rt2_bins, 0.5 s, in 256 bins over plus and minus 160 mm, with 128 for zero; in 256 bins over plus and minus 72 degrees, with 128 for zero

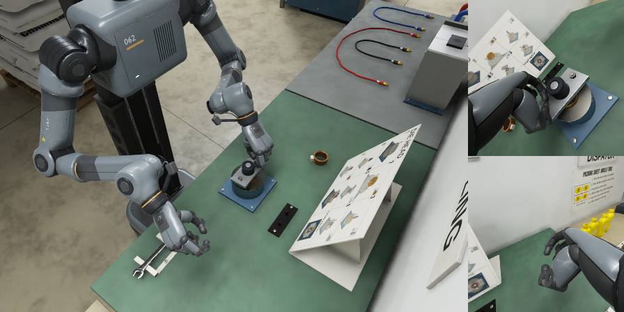R 569 -283 183, 51 50 -70, 71 -70 1, 9, tips 17 28 108, 26 64 109, 6 44 75, -13 40 66. L 475 47 95, 0 2 -100, -98 22 0, 0, tips 17 -35 107, 25 -58 108, 6 -44 68, -13 -40 60. Base. Camera 871 -518 918, -43 49 -76, 78 63 -3

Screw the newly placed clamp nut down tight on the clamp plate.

0 128 128 128 128 128 128 232 128 128 128 128 128 128 128 128 128 128 128 128 129 128 128 128 128 103 243 127 136 130 128 122 130 128 128 129 128 128 129 128 128 128
